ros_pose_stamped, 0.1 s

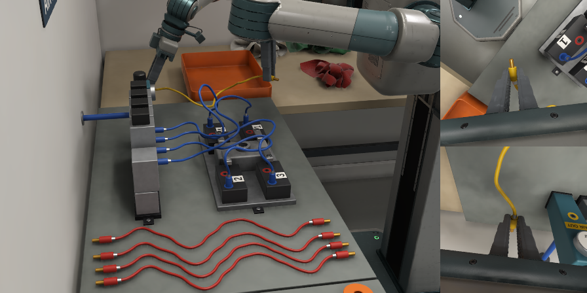R 750 -105 968, 43 2 -90, -4 100 0, 13. L 393 -90 995, -6 3 -100, 64 77 -1, 13. Base. Camera 701 1388 1583, -10 -87 -48, -99 11 0
right_pose: {position: {x: 0.7497, y: -0.1049, z: 0.9683}, orientation: {x: -0.018, y: 0.976, z: 0.006, w: 0.218}}
right_gripper: {position: 0.0129}
left_pose: {position: {x: 0.3925, y: -0.0899, z: 0.9950}, orientation: {x: -0.339, y: -0.940, z: -0.005, w: 0.035}}
left_gripper: {position: 0.0133}
base: {forward: 0.0000, left: 0.0000, turn_left: 0.000}

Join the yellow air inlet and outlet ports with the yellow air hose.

right_pose: {position: {x: 0.7106, y: -0.0519, z: 0.9942}, orientation: {x: -0.019, y: 0.976, z: 0.006, w: 0.215}}
right_gripper: {position: 0.0003}
left_pose: {position: {x: 0.3861, y: -0.0308, z: 1.0322}, orientation: {x: -0.474, y: -0.880, z: -0.015, w: 0.035}}
left_gripper: {position: 0.0000}
base: {forward: -0.0001, left: -0.0001, turn_left: 0.000}
